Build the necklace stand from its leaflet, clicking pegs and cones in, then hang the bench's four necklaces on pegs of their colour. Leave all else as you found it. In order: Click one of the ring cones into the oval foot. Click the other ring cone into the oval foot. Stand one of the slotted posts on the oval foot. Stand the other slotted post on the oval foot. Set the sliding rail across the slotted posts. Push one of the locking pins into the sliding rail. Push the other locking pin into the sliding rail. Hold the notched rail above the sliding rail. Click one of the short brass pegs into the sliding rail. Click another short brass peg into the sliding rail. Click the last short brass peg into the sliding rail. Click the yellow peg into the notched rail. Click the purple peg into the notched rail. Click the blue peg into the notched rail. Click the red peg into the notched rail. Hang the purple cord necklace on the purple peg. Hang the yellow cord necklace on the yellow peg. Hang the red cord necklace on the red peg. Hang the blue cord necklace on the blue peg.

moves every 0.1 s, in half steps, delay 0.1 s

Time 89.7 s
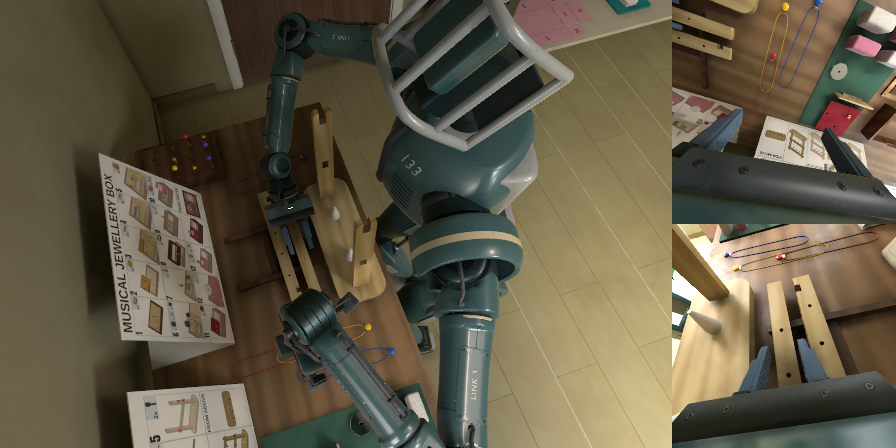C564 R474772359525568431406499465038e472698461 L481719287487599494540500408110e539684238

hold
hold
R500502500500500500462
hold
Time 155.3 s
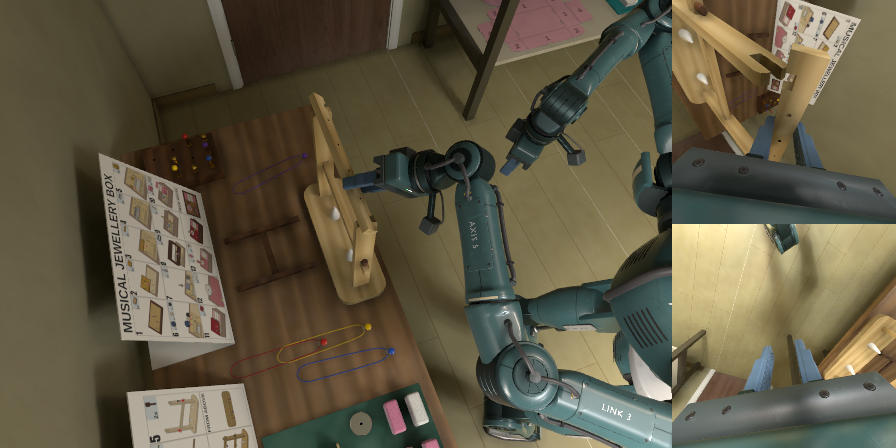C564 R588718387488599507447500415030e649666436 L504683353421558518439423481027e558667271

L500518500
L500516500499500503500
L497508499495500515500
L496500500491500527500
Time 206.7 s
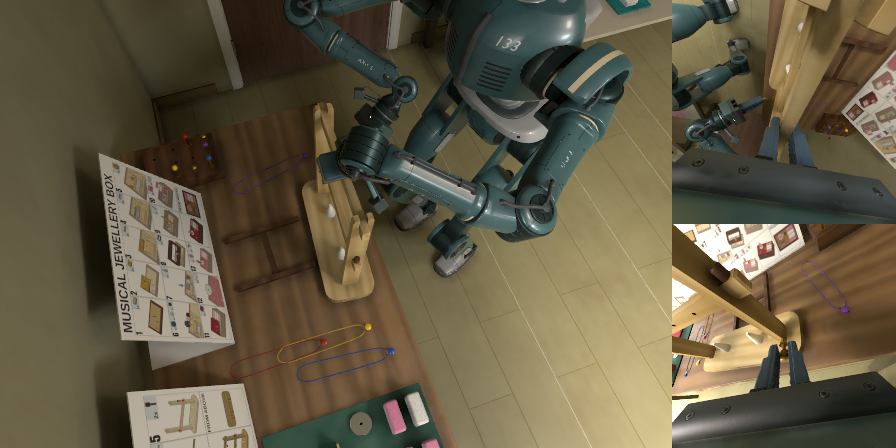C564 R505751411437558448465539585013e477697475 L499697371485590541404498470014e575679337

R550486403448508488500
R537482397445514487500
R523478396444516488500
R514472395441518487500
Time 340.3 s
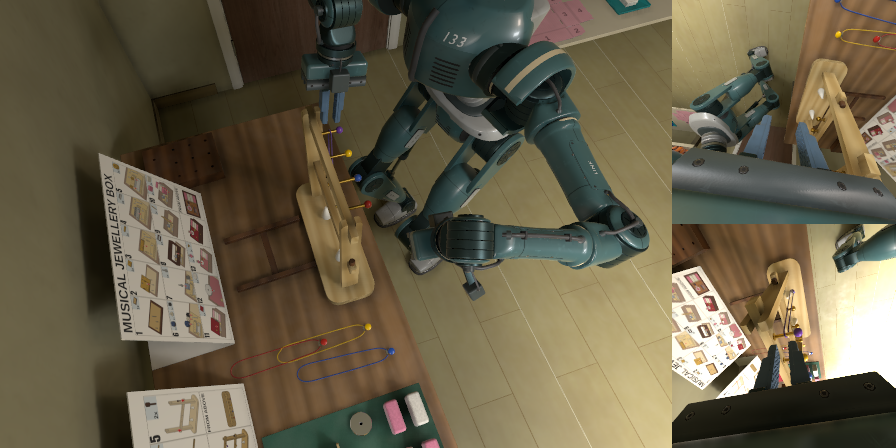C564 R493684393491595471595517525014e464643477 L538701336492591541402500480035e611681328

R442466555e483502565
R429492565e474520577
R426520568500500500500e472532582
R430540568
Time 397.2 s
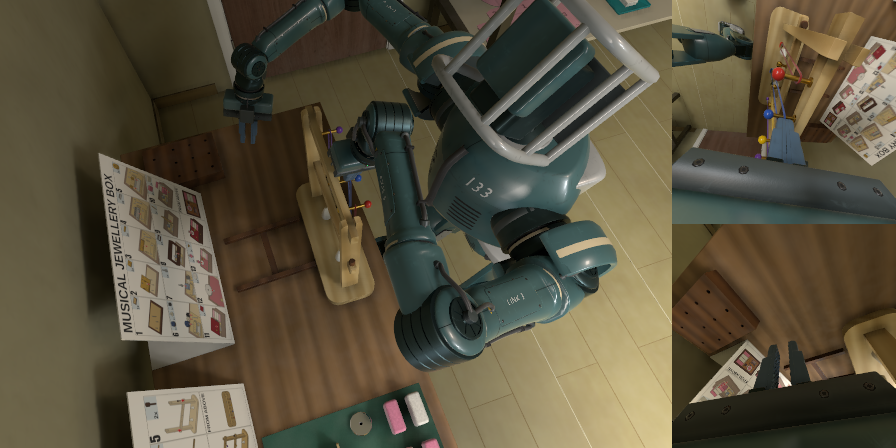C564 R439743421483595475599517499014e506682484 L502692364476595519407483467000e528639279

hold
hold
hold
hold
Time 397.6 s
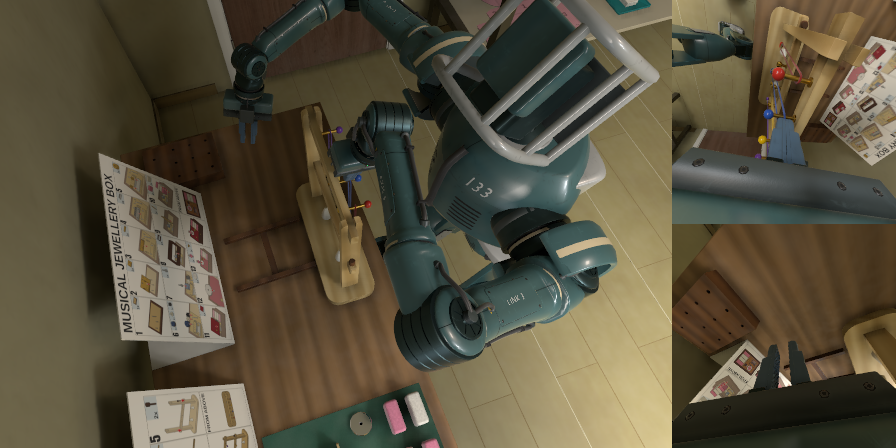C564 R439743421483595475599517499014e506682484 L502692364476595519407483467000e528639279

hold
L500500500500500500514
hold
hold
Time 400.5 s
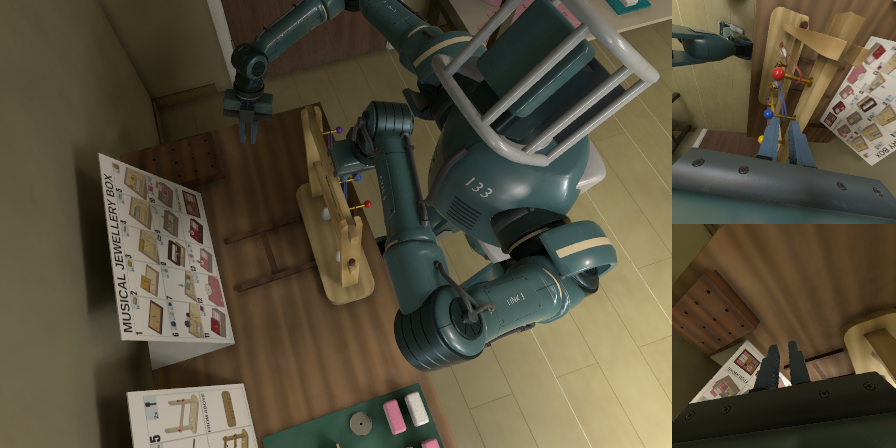C564 R439743421483595475599517499014e506682484 L502692364476595519407483467014e528639279

L505454507500500500536
L494446522
L481448538
L478458543
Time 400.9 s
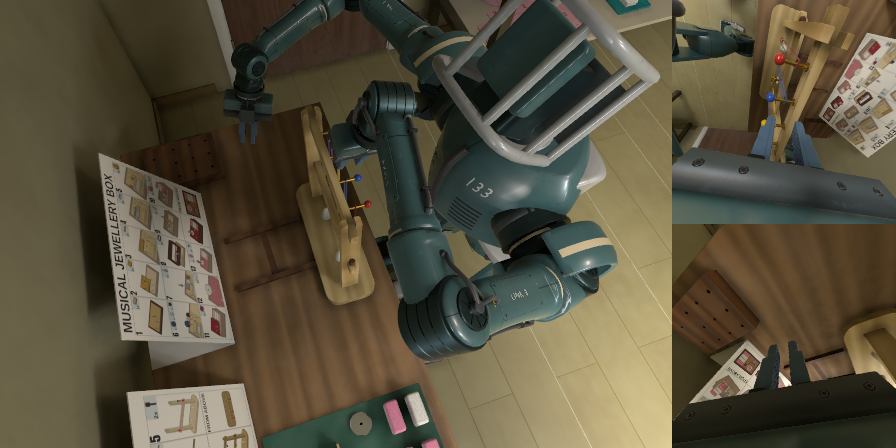C564 R439743421483595475599517499014e506682484 L502682367476595519407483467029e528636282

L480470536e498484539
L488484520
hold
hold
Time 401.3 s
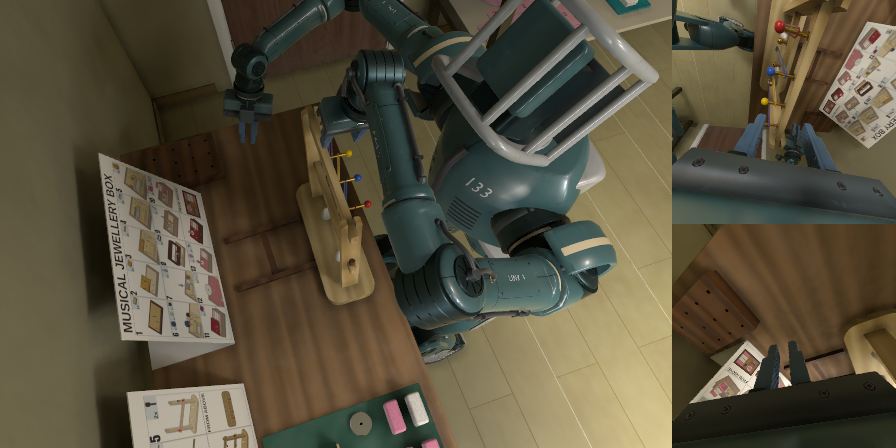C564 R439743421483595475599517499014e506682484 L498677374476595519407483467050e528633290

hold
B499499500
B492495500
B479487500
R503500503498502501500 B466480500
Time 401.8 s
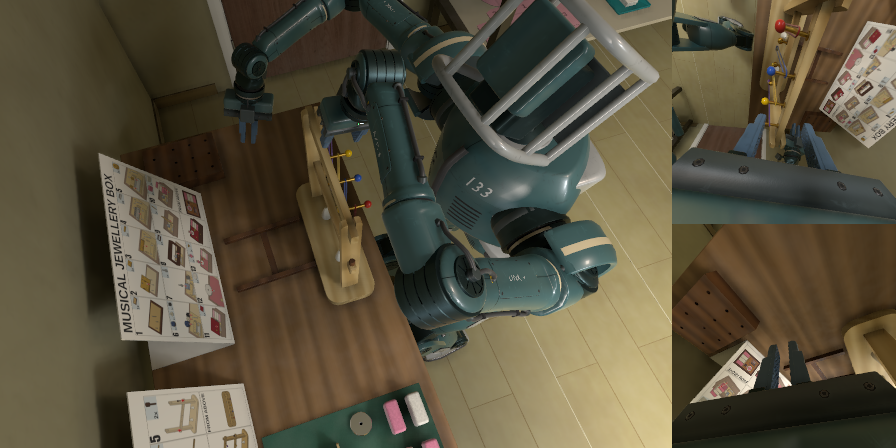C564 R441743423484595475599517500014e509682487 L499677375476595519407483467050e531633294

R504498505 B460476499
B463478499
L497500499 B472483500
B487492500
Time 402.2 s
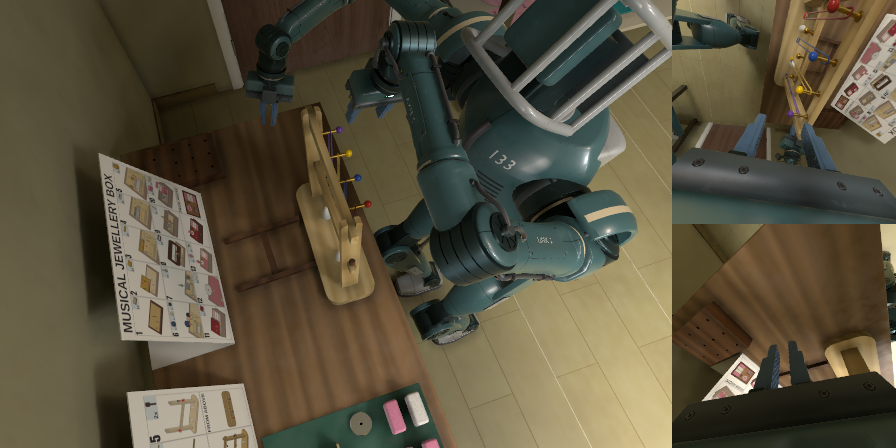C564 R452743437483595474598517498014e519682499 L511677389476595519407483467050e540633305

hold
hold
hold
hold
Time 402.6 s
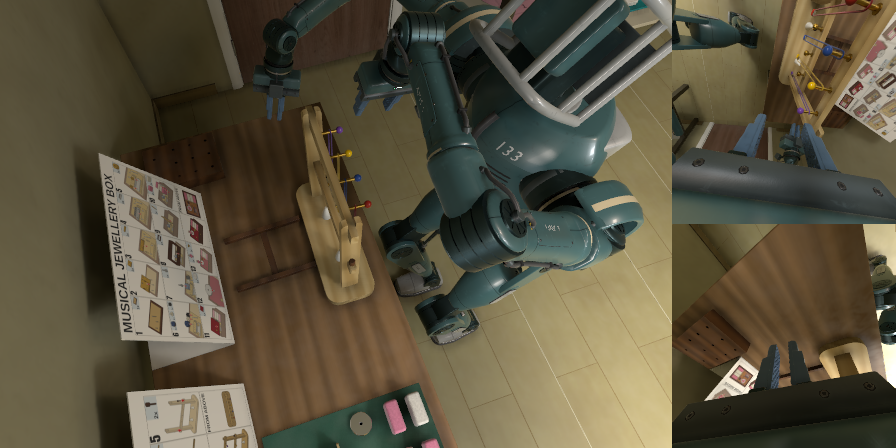C564 R454743439483595474599517498014e522682502 L513677391476595519407483467050e543633308

hold
hold
hold
hold
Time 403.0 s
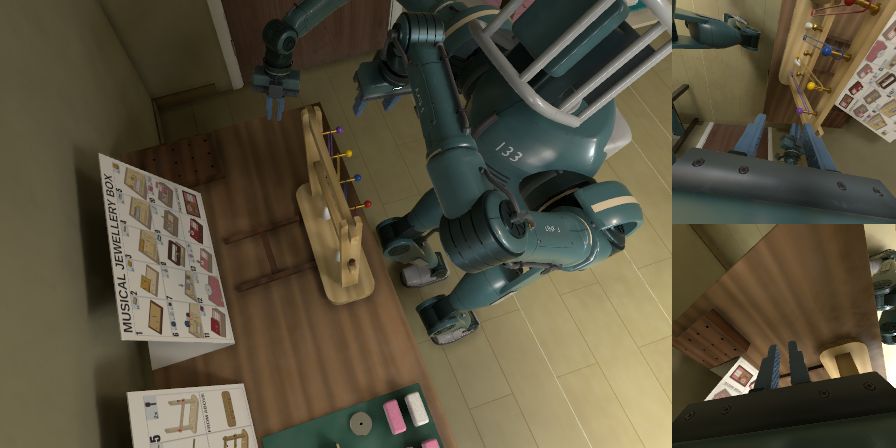C564 R454743439483595474598517498014e521682502 L513677391476595519407483467050e542633308

hold
hold
hold
hold
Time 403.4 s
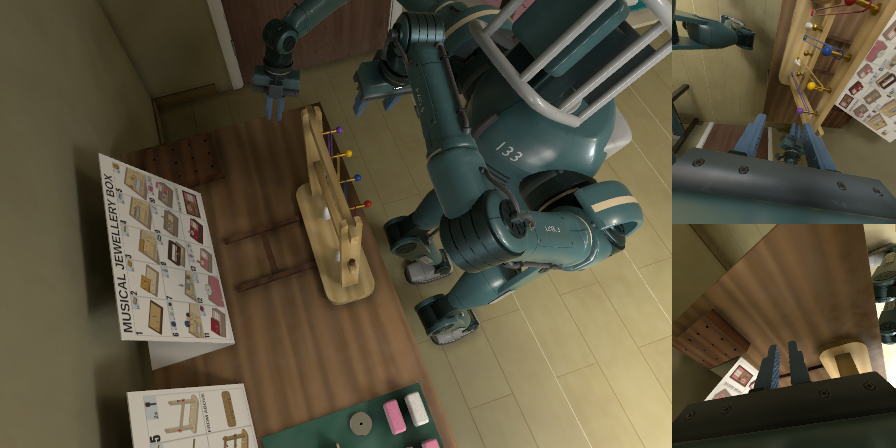C564 R454743439483595474598517498014e521682502 L513677391476595519407483467050e542633308

hold
hold
hold
hold
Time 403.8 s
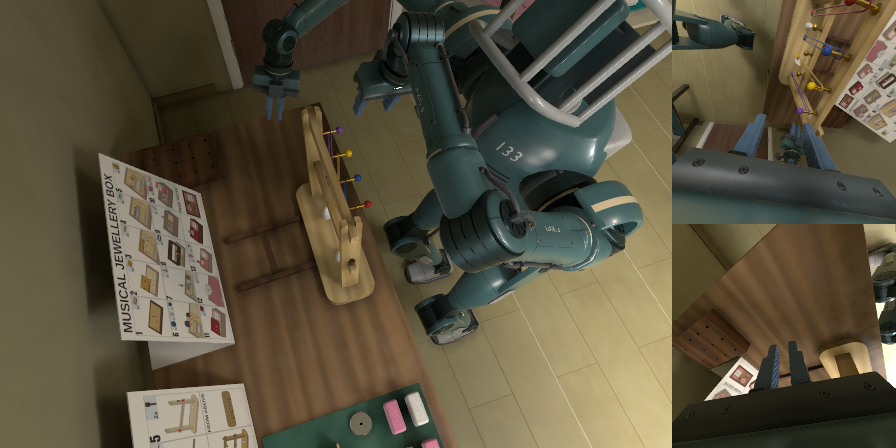C564 R454743439483595474598517498014e521682502 L513677391476595519407483467050e542633308

done
